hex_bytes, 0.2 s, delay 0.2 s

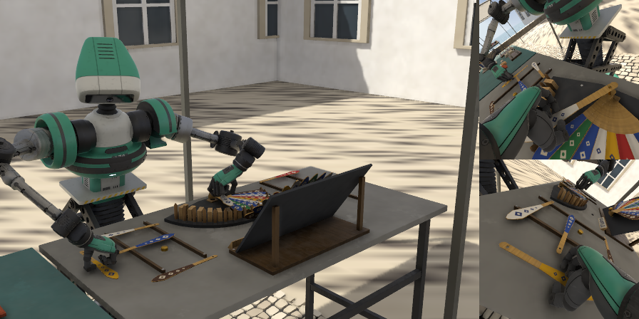R -422 761 1474, -8 99 12, 76 -2 65, 17, tips 17 25 106, 17 70 108, 6 43 74, -10 40 66, -21 39 60. L -74 689 1872, -7 99 15, 95 2 31, 9, tips 18 -29 107, 18 -62 108, 6 -44 68, -10 -41 61, -22 -40 55. Base. Camera 757, 0 28 96, 100 1 0

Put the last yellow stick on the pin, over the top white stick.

800800800800800800D128008008008008008008008008008008008008008008008097F4811800800800F18800800800800800800800800800800800800800800800800800800
